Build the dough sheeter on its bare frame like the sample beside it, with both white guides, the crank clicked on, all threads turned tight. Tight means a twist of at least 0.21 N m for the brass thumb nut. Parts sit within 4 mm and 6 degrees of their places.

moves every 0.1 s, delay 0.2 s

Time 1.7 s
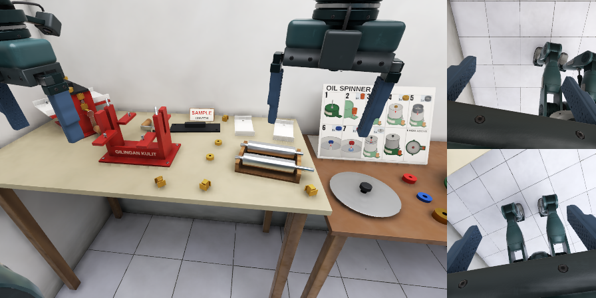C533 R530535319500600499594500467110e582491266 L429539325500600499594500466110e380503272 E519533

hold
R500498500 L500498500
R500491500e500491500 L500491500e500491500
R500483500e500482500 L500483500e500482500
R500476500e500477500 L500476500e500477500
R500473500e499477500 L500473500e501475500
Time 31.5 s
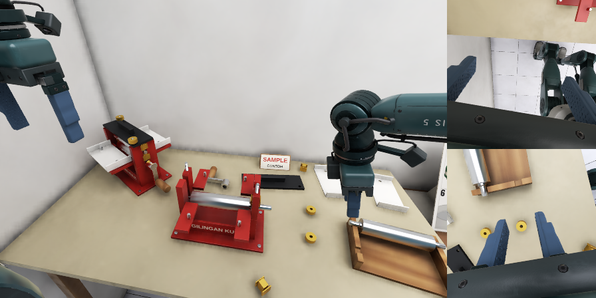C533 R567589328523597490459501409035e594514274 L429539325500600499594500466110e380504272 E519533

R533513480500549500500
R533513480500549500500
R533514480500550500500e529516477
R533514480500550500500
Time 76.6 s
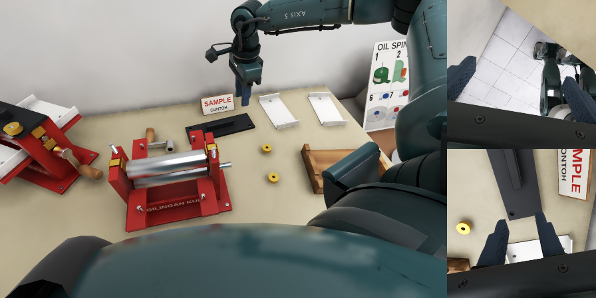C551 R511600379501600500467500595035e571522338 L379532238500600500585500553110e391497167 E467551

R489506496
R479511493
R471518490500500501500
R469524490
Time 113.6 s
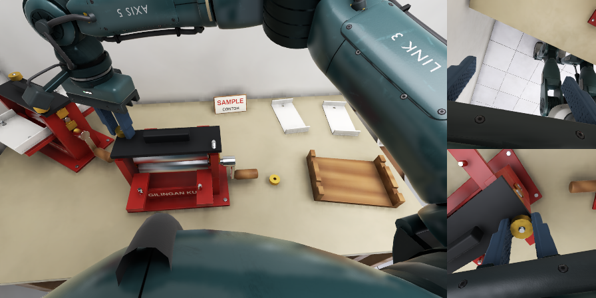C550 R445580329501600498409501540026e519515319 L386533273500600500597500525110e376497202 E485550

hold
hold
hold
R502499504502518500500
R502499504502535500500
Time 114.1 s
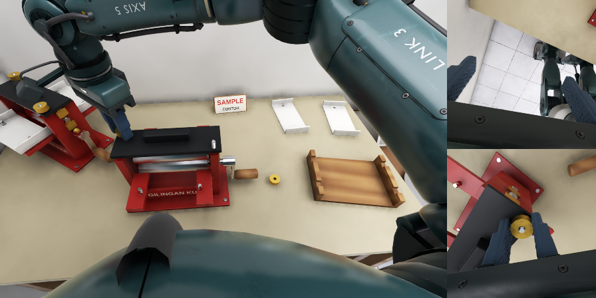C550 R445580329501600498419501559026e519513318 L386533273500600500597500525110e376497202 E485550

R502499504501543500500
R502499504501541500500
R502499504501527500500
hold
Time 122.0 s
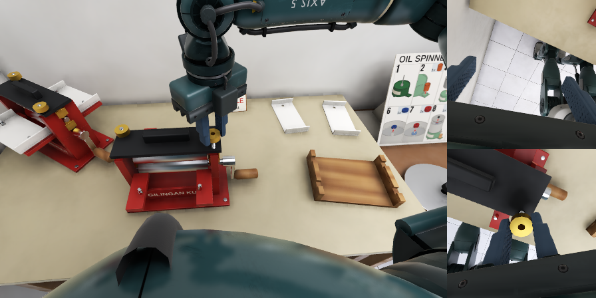C550 R493574320500600499576500565026e568517325 L386533273500600500597500525110e376497202 E485550

hold
hold
hold
R500504500
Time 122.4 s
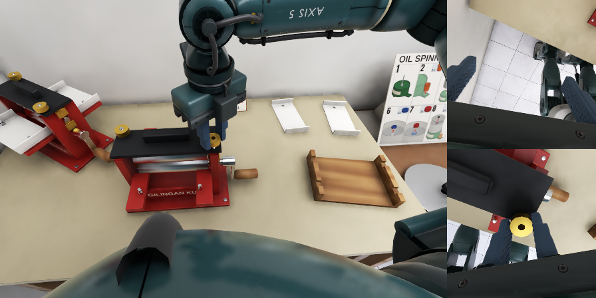C550 R493576320500600499576500565026e568518325 L386533273500600500597500525110e376497202 E485550

R500508500500504500500
R500507500500525501500
R500503500500547501500e501496499
R500503500500558501500
R500503500500561501500e500492498
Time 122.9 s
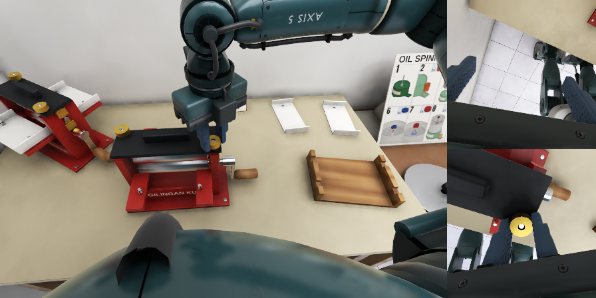C550 R493578320500600500585500553026e568519325 L386533273500600500597500525110e376497202 E485550

R500503500500562501500
R500503500500562501500
R500503500500562502500e500492497
R499503500500558502500
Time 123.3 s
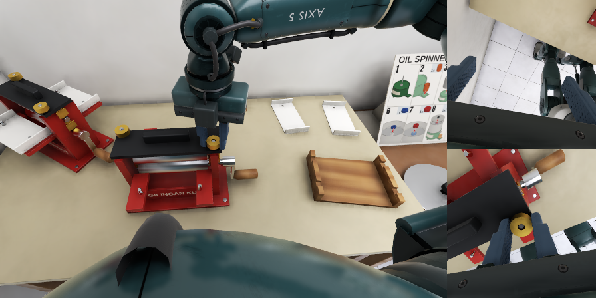C550 R493578320500600500596500470026e568516325 L386533273500600500597500525110e376497202 E485550

R500503500500537501500
R500503500500514501500
hold
hold
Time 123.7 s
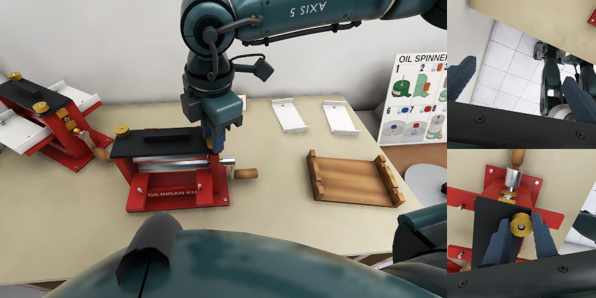C550 R493578320500600500550500413026e568512324 L386533273500600500597500525110e376497202 E485550

R500503500500500500512
hold
hold
hold
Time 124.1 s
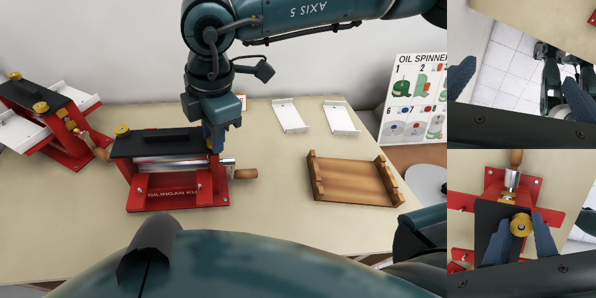C550 R493578320500600500548500412031e568512324 L386533273500600500597500525110e376497202 E485550

R498499497
R495497492
R498497493
R508499501
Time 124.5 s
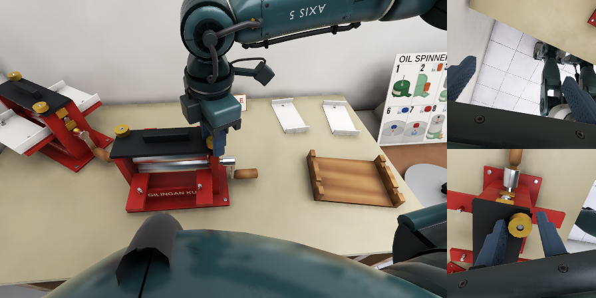C550 R492578319500600500548500412038e567513324 L386532273500600500597500525110e376497202 E485550

R516501506
R520501504500501500500
R519501497
R516501487
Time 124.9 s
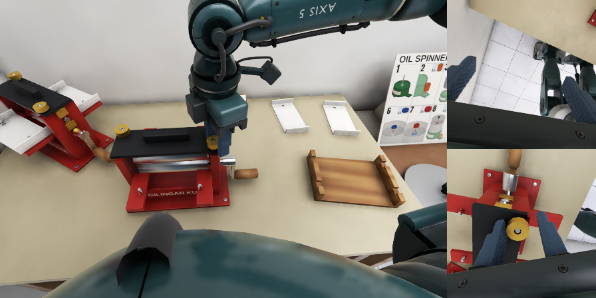C550 R495578320499600501548501412039e570513323 L386533273500600499597500525110e376497202 E485550

R508502480
R497501480e495495500
R488501483e486493502
R480501485499498501500
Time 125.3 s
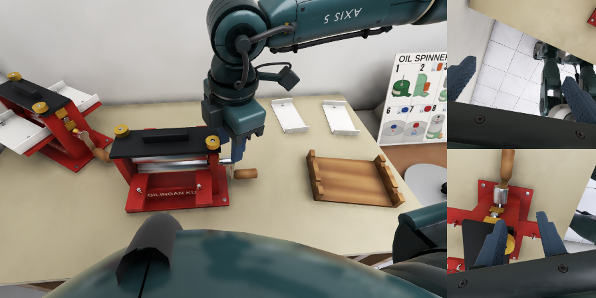C550 R501578316500600501546501411038e575513321 L386532273500600500597500525110e376497202 E485550

R477501493
R478501502
R481501511
R485501520
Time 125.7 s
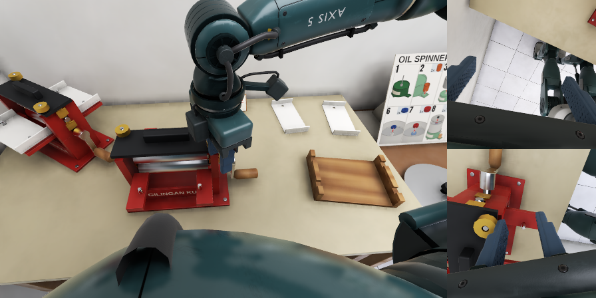C550 R495578310501600500547500412036e569511323 L386533274500600500597500525110e376497202 E485550

R497501523
R509501520
R517501515
R520501510
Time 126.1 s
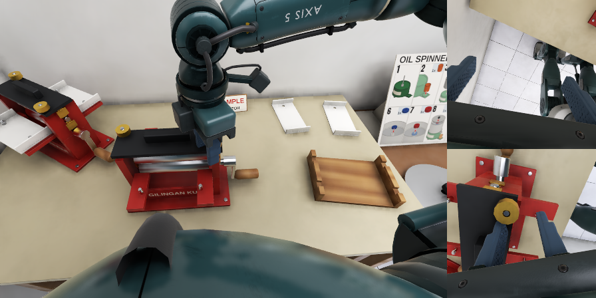C550 R490578316499600500548501412039e565512324 L386533273500600499597500525110e377497202 E485550

R519501504
R518501495
R515502486
R509502479
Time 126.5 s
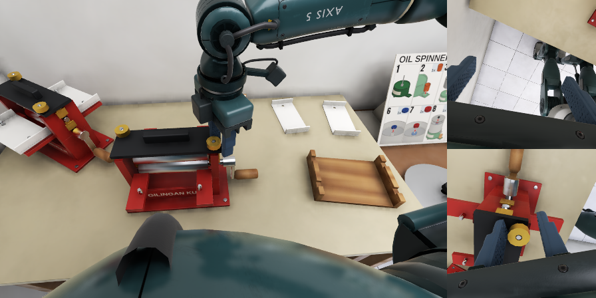C550 R497579320498600501547502412039e572513322 L386533273500600499597500525110e376497202 E485550

R498501479
R487501483
R479501487e479494504
R476501494
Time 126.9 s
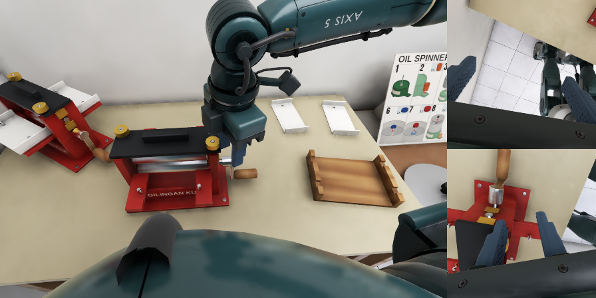C550 R500579313500600501547501411037e575513322 L386532273500600500597500525110e376497202 E485550

R479501502
R481501512
R488501520
R498500522
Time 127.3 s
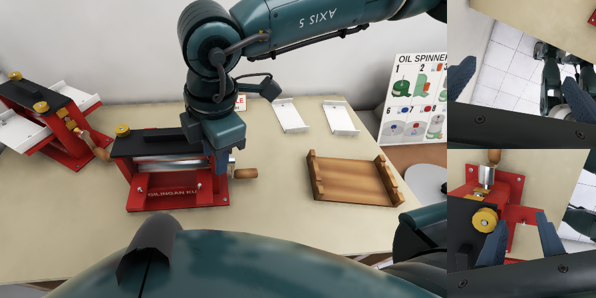C550 R493579310500600500548500412037e567511324 L386532274500600500597500525110e376497202 E485550

R508500520
R517500517
R521500509
R520500503
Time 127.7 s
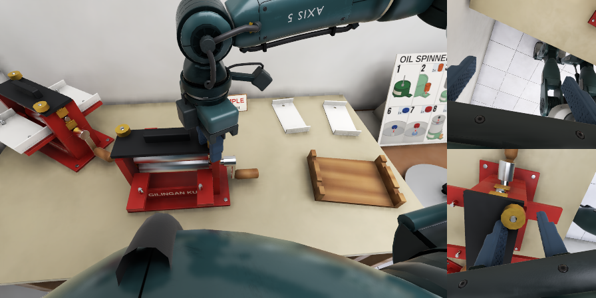C550 R492579318499600500548501412038e567512324 L386533273500600499597500525110e376497202 E485550

R518500495
R515501486
R512501488499486499500
R511500504500463499500e512504497
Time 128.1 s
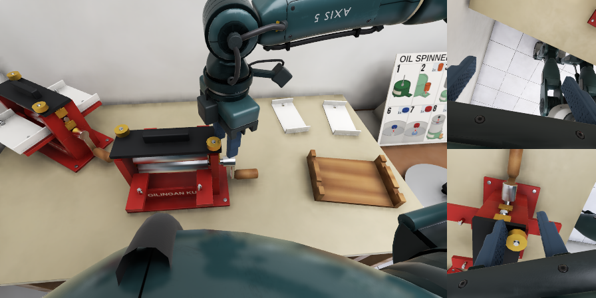C550 R499579319499600501547501412039e574513322 L386532273500600499597500525110e376497202 E485550

R503500520500446499500e504508501
R487500528500440499500e488509507
R474500520499438499500e474509511
R471500504500438499500e471504509
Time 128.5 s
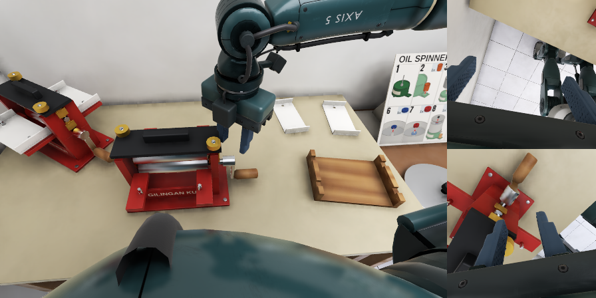C550 R502579322499600500587501450038e578515321 L386533273500600500597500525110e376497202 E485550

R479500491500438500500
R492500484500439500500
R501499486500452500500
R502500493500476500500
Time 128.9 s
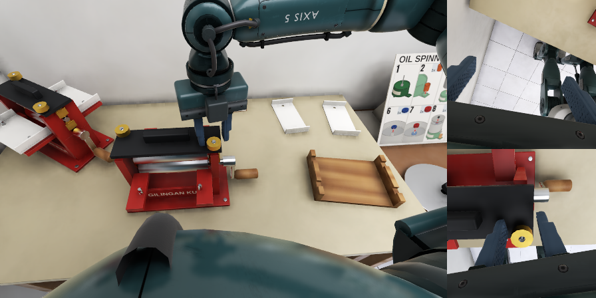C550 R492579323500600499593501537038e568518325 L386533273500600500597500525110e376497202 E485550

R501500499
hold
hold
R500500500500501500462
R500500500500505500500
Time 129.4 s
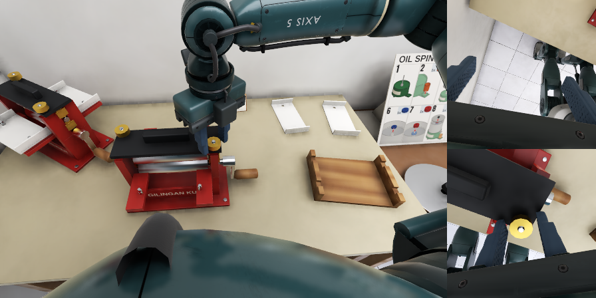C550 R492579321500600499576501565038e568520325 L386533273500600499597500525110e376497202 E485550

R500500500500524500500
R500500500500544500500e500491498
R501500501501554500500
R500500500501556501500
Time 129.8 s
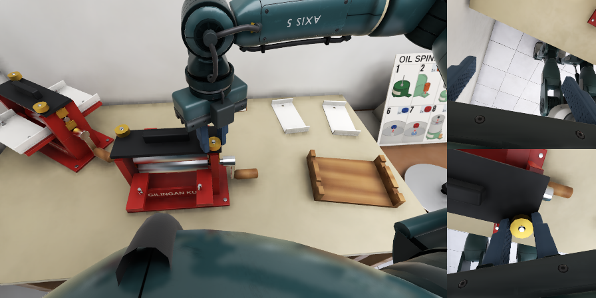C550 R492579321500600499589501545026e568519325 L386533273500600500597500525110e376497202 E485550

R500500500500557501500
R500500500500557501500e500492498
R499500500500557501500
R499500500500557501500
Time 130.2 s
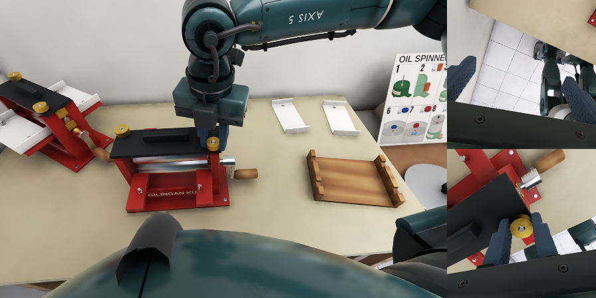C550 R493579321500600500594500466026e568516325 L386533273500600499597500525110e376497202 E485550

R499500500501557502500e500490497
R499500501501557502500
R498499501501557501500
R498499501501557501500e498490497
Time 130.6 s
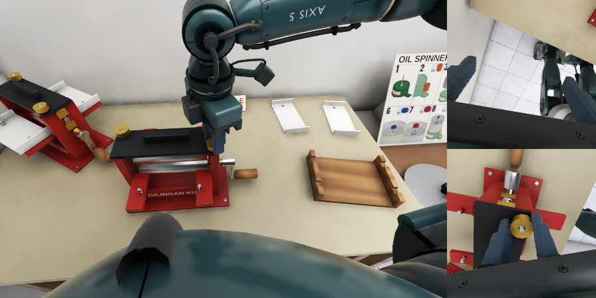C550 R493579320500600500539500408026e568513324 L386533273500600500597500525110e376497202 E485550

R498499501501558501500
R498499502501558501500
R498499502501557501500e497488496
R498499502501557501500
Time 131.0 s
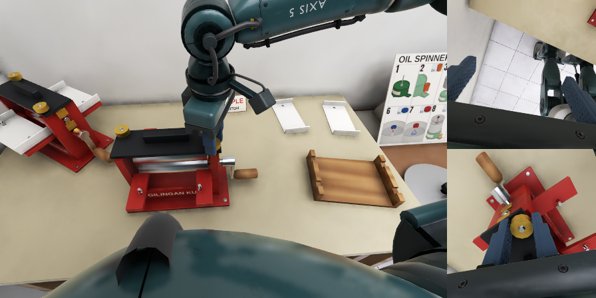C550 R493579320500600500458500409026e567509323 L386533273500600500597500525110e376497202 E485550

R498499502501558501500
R498499503501558501500e496487495
R499499503501558501500
R500499501501558500500
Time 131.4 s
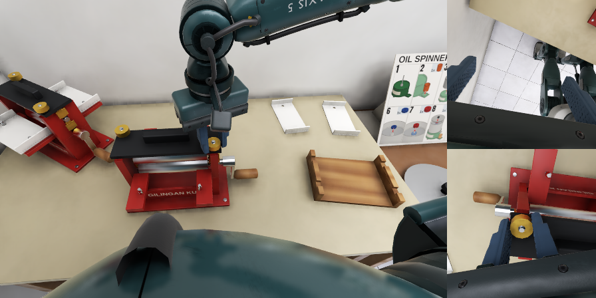C550 R493579320501600500405501468027e565505321 L386533273500600500597500525110e376497202 E485550

R499499499501558500500
R499499499500555500500e494486493
R498499500500535501500
R499499500500514500500
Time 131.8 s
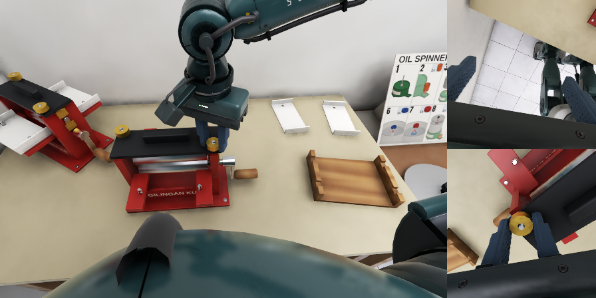C550 R493579320501600501412501548027e564500319 L386533273500600499597500525110e376497202 E485550

hold
hold
R499499501500501500511
hold
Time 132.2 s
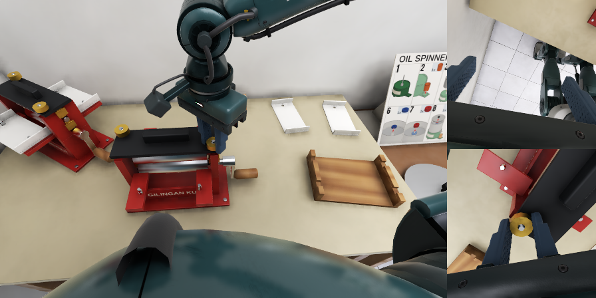C550 R493579320501600500424501565026e563497318 L386532273500600500597500525110e376497202 E485550

hold
hold
hold
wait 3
R501498500
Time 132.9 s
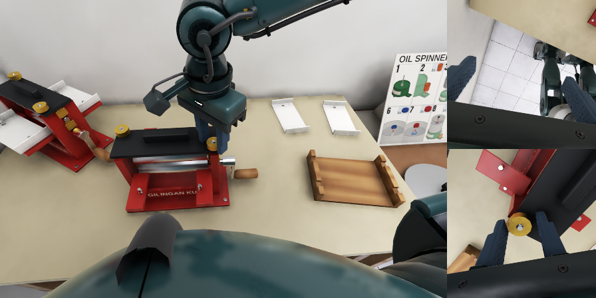C550 R493579321501600500424501565037e563497318 L386533273500600499597500525110e376497202 E485550

R506487502500501500500
R514476506500503501500
R531485515500507501500
R547502523500510500500
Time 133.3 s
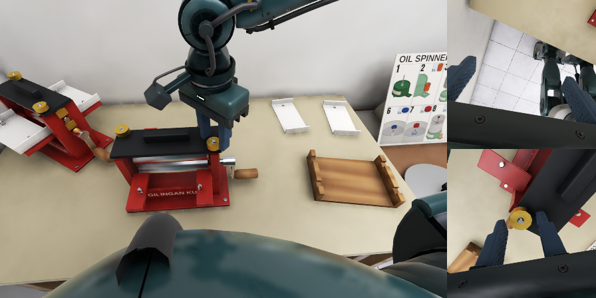C550 R494575321501600500425501566037e564496317 L386533273500600499597500525110e376497202 E485550

R555515527500512500500
R555518526500514500500
R554519526500515500500e543524489
R553519526500515500500e542533489
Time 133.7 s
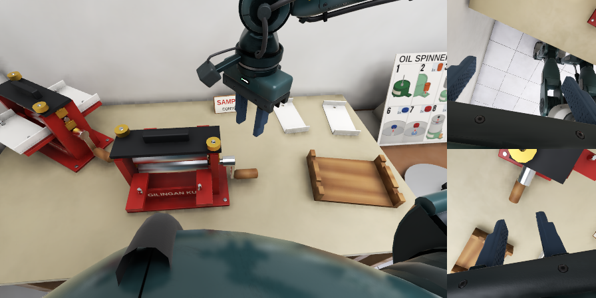C550 R514576331500600500436500577037e581499313 L386532273500600500597500525110e376497202 E485550

R554520527500516499500e539535487
R554520527500517499500e533529484
R554519527500517500500e529528483
R554518527500516500500
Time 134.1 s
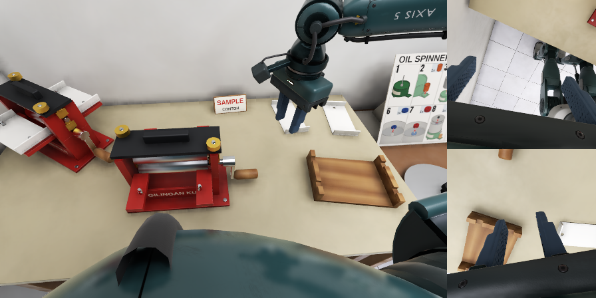C550 R536585342500600500456500590037e599512307 L386533273500600500597500525110e376497202 E485550

R554519527500516500500
R553518527501516500500
R553518528501515499500e510518492
R553518528500514499500e506514495
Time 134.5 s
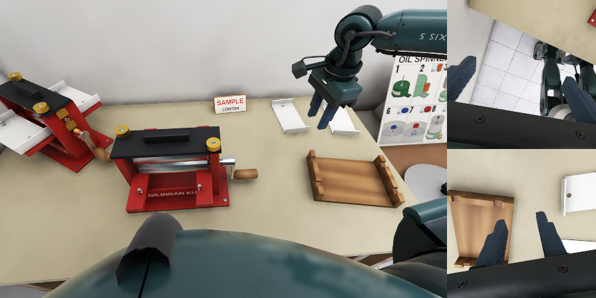C550 R559593353500600499478500598037e610522300 L386533273500600500597500525110e376497202 E485550

R553518528500513500500e502509499
R551516528501512500500
R542513523501509500500
R529510518501506500500
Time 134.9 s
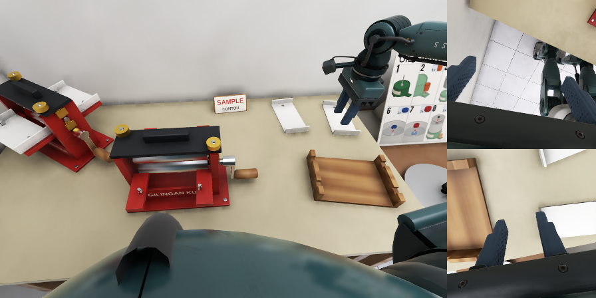C550 R582600365500600500499500600037e613527298 L386533273500600500597500525110e376497202 E485550

R514505510
R504501504500501499500
hold
hold
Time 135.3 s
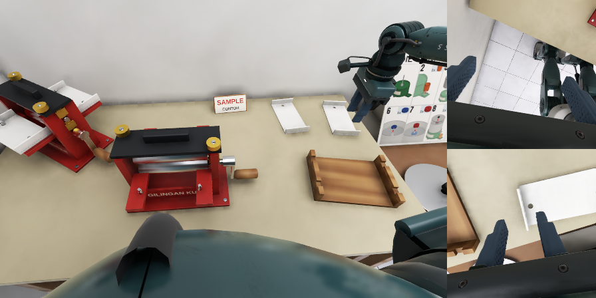C550 R593604371500600500506500600037e611529300 L386533273500600500597500525110e376497202 E485550

R496511500500500500485
R493523500
R493533500
R495536500
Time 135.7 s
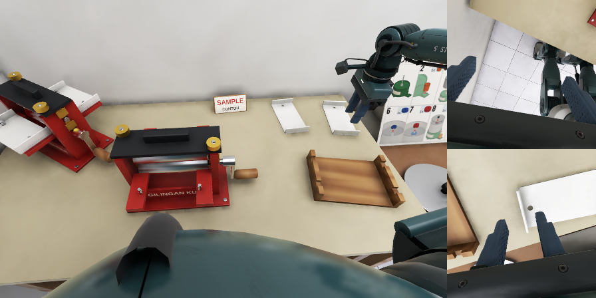C550 R592607371500600500506500600031e611530301 L386533273500600500597500525110e376497202 E485550

R498532500
R499523500
R499512501
hold
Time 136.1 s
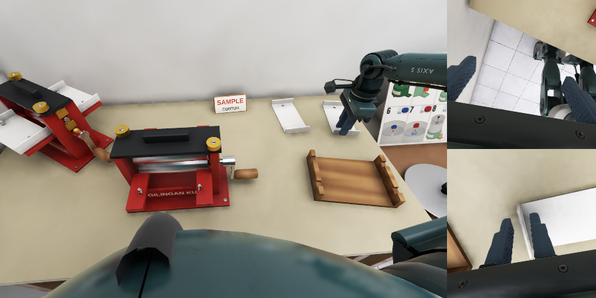C550 R590620371500600500507500600022e608534304 L386533273500600499597500525110e376497202 E485550

hold
hold
R501500499500500500478
hold
R500500500
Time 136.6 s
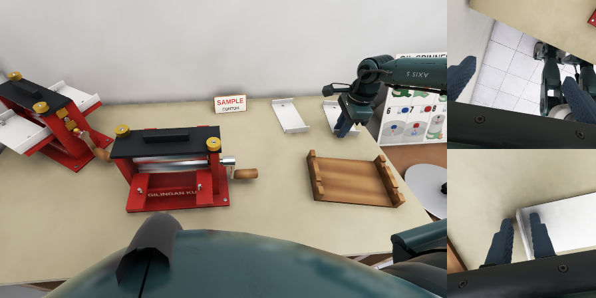C550 R590622371500600500507500600022e607535305 L386533273500600500597500525110e376497202 E485550

hold
hold
hold
R499490499500498500500
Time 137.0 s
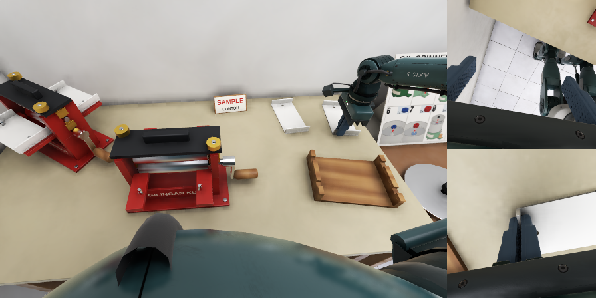C550 R590622371500600500507500600003e607535305 L386533273500600500597500525110e376497202 E485550

R496472497501493500500e507487492
R489457492501484500500
R479450484500473500500
R471450478500464500500
